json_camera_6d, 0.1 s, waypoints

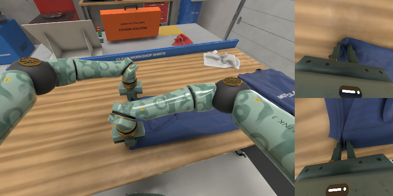R -66 189 496, 1 67 74, 98 -14 12, 17. L -80 14 650, 1 65 76, 99 -10 7, 22. Base. Head 3 49. Camera 1334, 0 -66 -75
{"right": {"position": [-0.066, 0.189, 0.496], "rotation": [-0.187, -0.727, 0.660, 0.982, -0.144, 0.119], "gripper": 0.017}, "left": {"position": [-0.080, 0.014, 0.650], "rotation": [-0.116, -0.755, 0.646, 0.993, -0.096, 0.067], "gripper": 0.022}, "base": [0.000, 0.000, 0.000], "head": [0.049, 0.850]}

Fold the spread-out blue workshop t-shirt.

{"right": {"position": [-0.065, 0.191, 0.497], "rotation": [-0.195, -0.725, 0.661, 0.981, -0.153, 0.121], "gripper": 0.011}, "left": {"position": [-0.081, 0.017, 0.653], "rotation": [-0.111, -0.749, 0.654, 0.994, -0.085, 0.072], "gripper": 0.013}, "base": [0.000, 0.000, 0.000], "head": [0.056, 0.850]}
